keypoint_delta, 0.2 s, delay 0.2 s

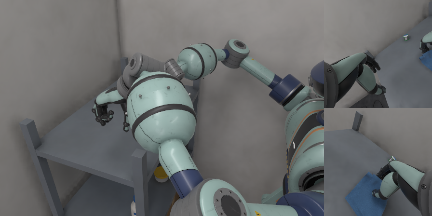R -64 507 772, 0 100 0, -93 0 37, 26, tips 15 26 124, 24 67 126, 6 67 125, -10 40 66. L -128 388 552, -5 100 3, 91 5 -42, 53, tips 15 -13 125, 24 -80 125, 6 -81 125, -10 -40 66. Camera 911, 0 52 85, 100 0 0

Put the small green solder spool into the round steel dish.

R485486505495501501503501498t500501500i500500500m500499500r500500500 L500500500504500498496500502t500500500i500500500m500500500r500500500
